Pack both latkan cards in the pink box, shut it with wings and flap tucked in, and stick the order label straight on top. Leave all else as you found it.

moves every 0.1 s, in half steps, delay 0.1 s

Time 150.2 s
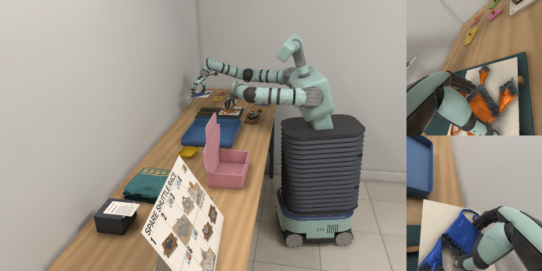C524 R480667808500600500414500449060t513506604i518578605m504580605e565650840 L531697798499600500551501414074t513504605i518418606m503416605e556643705

L503500498499500498500t500496499i500503499m500505500
Lt500496500m500505500
Lt500496500i500503500
Lt500495500i500505500m500505500
Rt500509500i500492501 Li500506500m500506500
Lt500495500i500499500
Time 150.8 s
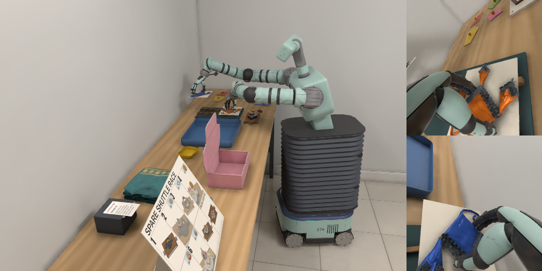C524 R480667808500600500414500449060t513506604i518578605m504580605e565650840 L531697798500600500551500414063t513497604i518423605m503420605e556643705

Lt499500500i500499500m500506500
Lm500506501
hold
Lt500497500i500502500m500501500
Lt501492500i500504500m500502500
Lt501489500i500506500m500503500
hold
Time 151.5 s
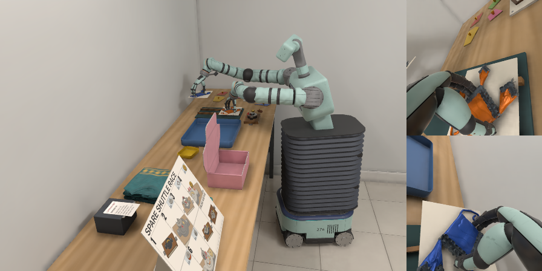C524 R480667808500600500414500449060t512507605i518578605m504580605e565650840 L531697798500600500551500414060t513496604i518424605m503423605e556643705

Li500506500m500505500
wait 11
L502488496
L502472496
L503446498
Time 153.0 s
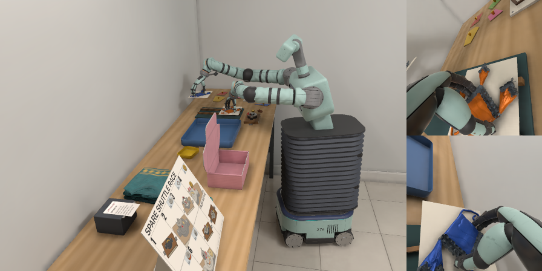C524 R480668808500600500414500449060t512507605i518578605m504580605e565650840 L531695798500600500551500414059t513496604i518424605m503424605e556643705

L505426496
L510428477500498500500
R510494497500498500500 L516438455500494500500e499456458
R545490493500492500500 L522456433500492500500e498456438
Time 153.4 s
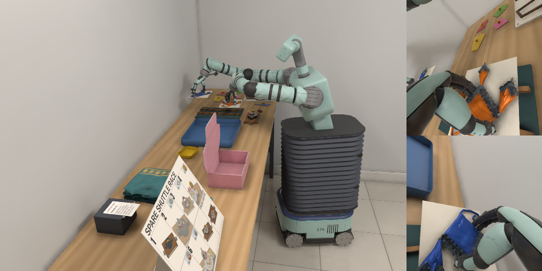C524 R480667808500600500414500449060t512507605i518578605m504580605e565650840 L533682795500600500552500415059t513496604i518424605m503424605e556635702

R585486493500486500500 L529474415499490498500e500466420
R604482494500482500500 L531482409499488498500
R606480495499480498500 L531484409499488498500
R604482491500480497500 L530484407499490498500
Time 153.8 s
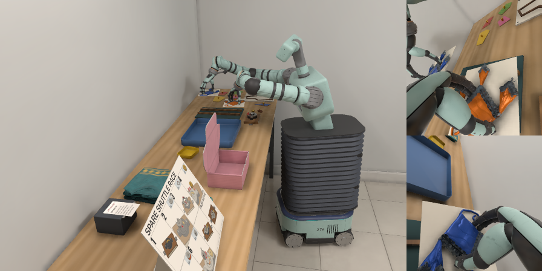C524 R498665807498600501420499440060t512507605i518578605m504580605e573652851 L538676777499600500559501419059t513496604i518424605m503424605e557626686

R604484491499480496500 L530484407499490498500
R604482491499480496500t502509499i499491500 L530484407499488498500
R605482493499480496500 L531484409499488498500
R605482493499482498500 L531482409499488498500
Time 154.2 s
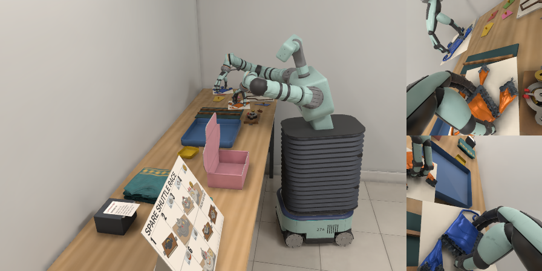C524 R520662806499600501430500429060t513506604i518578605m504580605e586650863 L544673757499600501565501424059t513496604i518424605m503424605e561621667

R605482493499482498500 L529484415498490497500
R604482491499480496500e556480530 L519490445498494497500
R604482491499480496500e554480524
R602484495500480497500
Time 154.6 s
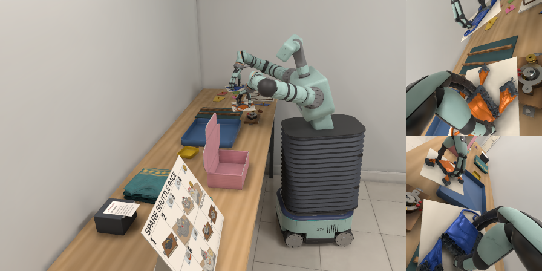C524 R543658804498600500440499420060t513506604i517578605m504580605e600645872 L548670742500600501570501428059t513496604i518424605m503424605e568618651

R596484495500482497500
R562488496499488496500
R523494497
hold
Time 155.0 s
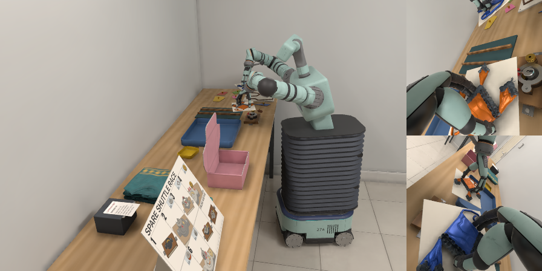C524 R559656803499600500449500414060t513506604i517578605m504580605e612639876 L549670743500600500570500428059t513496604i518424605m503424605e568618651

Lt499490500i500506501m501504500
Rt500509500i500492501
hold
R506496501
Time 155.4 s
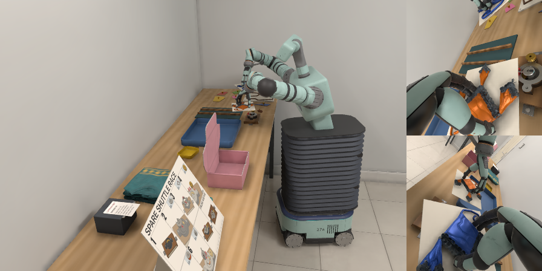C524 R559656803500600500449500414060t513506604i517578605m504580605e612639876 L548671743501600500570499428059t512496604i518424605m504424605e568618652

R504494502 L503496498
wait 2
Lt501490500
hold
B500501500
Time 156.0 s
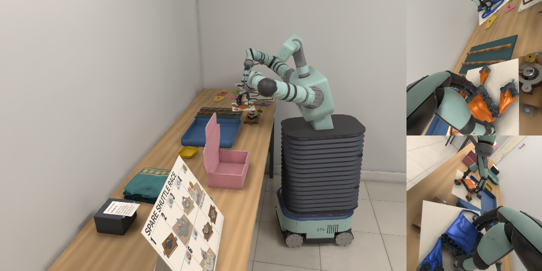C524 R559656803500600500449500414060t513506604i518578605m504580605e613639876 L548670743501600500570500428059t512496604i518424606m504424605e568618651

B500505499
B500512498
B500519497
R504496492501500502500 B500525496
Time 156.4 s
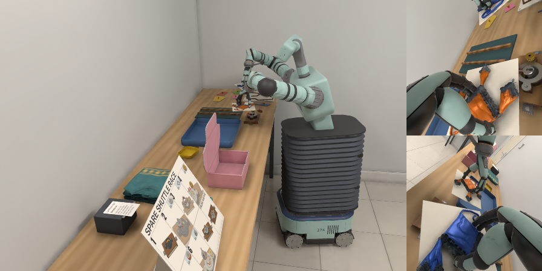C524 R559656802500600500449500414060t513506604i518578605m504580605e613639873 L548670741501600500569499428059t512496604i518424606m504424605e568618649

Lt502490500i499506500m499504500 B500531494
B500537493
B500543492
R502496496 B500548491
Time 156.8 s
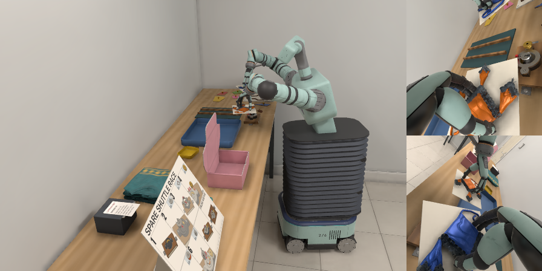C524 R560656790500600500448500415060t513506604i518578605m504580605e615639861 L548670729501600500568499427059t513496604i518424605m503424605e566618637

B500552491
B500556490
B500560489
B500564489
